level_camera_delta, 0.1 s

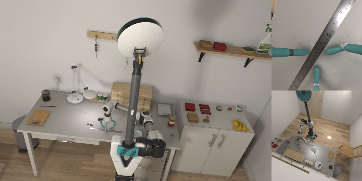R -118 1524 1498, 1 100 -3, 9 3 100, 47, tips 0 -30 167, 26 15 167, -26 15 167. Base. Camera 1503, 6 56 82, 99 -10 0

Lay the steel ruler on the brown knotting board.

R500505500500500500501t500500500i500500500m500500500 B500500500
